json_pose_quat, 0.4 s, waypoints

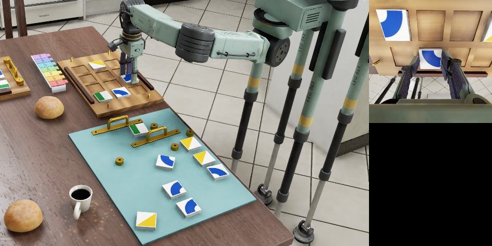R 553 -311 41, 0 0 -100, -5 -100 0, 49. Base. Camera 1369 1023 986, -51 -63 -59, -82 57 11
{"arm": {"position": [0.553, -0.311, 0.041], "rotation": [0.001, -1.000, 0.025, 0.002], "gripper": 0.049}, "base": [0.000, 0.000, 0.000]}

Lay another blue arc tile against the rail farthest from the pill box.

{"arm": {"position": [0.553, -0.311, 0.037], "gripper": 0.044}}
